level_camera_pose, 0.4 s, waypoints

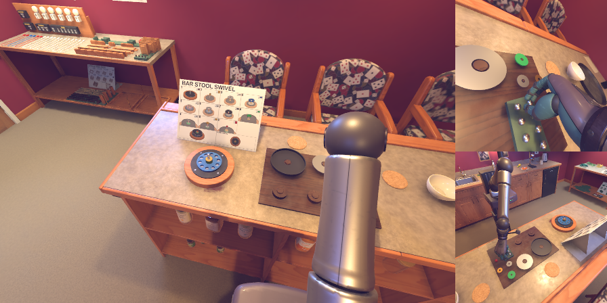R 507 736 493, 0 100 0, 84 0 55, 8, tips 16 35 124, 23 56 125, 7 60 126, -10 40 64, -21 39 59. Base. Camera 774, 0 73 68, 100 0 0
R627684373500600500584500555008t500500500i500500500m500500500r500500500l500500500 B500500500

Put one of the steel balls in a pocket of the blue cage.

R625674374500600500583500556000t499508498i500497499m499492496r500500496l501500496
